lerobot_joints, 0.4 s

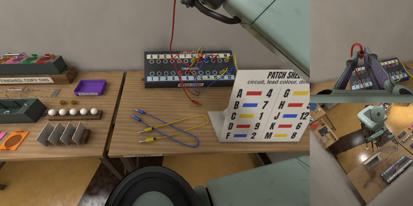R joints 88 107 -33 127 -113 75 69, 662 -103 1309, 99 -13 -8, -15 -98 -16, 15. Torso joints 583. Base. Head -2 47. Camera 236 -2 1312, 68 -2 -73, -3 -100 0
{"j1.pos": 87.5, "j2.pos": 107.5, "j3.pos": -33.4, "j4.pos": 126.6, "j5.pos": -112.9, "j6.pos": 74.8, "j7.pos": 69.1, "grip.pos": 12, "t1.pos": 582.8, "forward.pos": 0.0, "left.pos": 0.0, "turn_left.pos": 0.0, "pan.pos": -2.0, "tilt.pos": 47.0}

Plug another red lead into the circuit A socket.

{"j1.pos": 87.6, "j2.pos": 107.4, "j3.pos": -33.3, "j4.pos": 126.6, "j5.pos": -112.9, "j6.pos": 74.8, "j7.pos": 69.0, "grip.pos": 0, "t1.pos": 582.8, "forward.pos": -0.6, "left.pos": 46.5, "turn_left.pos": 0.1, "pan.pos": -1.9, "tilt.pos": 47.0}
